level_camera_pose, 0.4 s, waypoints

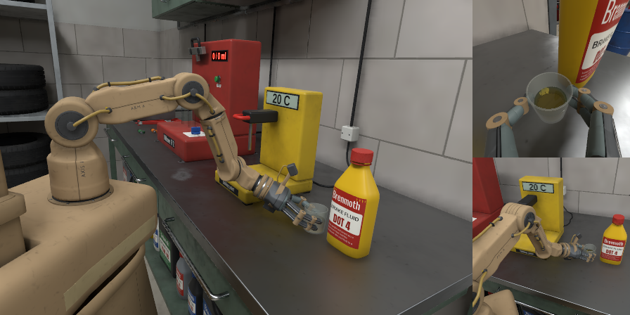R 197 332 648, 88 41 -25, -28 0 -96, 46, tips 0 -32 122, 10 28 123, -10 29 123. Camera 1244, 1 29 96, 100 -4 0
R549583412588541475472500404046t500500500i500500500m500500500

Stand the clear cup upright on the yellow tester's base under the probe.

R549577413588541475472500404030t500511498i500491498m500491498
